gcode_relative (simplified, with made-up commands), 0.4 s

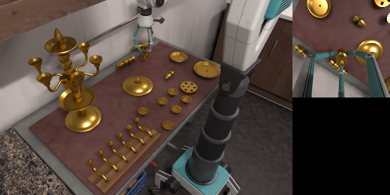R 522 -34 132, 0 0 -100, -22 97 0, 32, tips 0 -21 198, 19 12 199, -19 12 199. Base. Camera -207 698 791, 50 -51 -70, -71 -70 1

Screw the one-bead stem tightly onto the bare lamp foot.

G91 G1 X-34.3 Y56.9 Z13.9 A-0.1 B-0.1 C33.4 S17.1
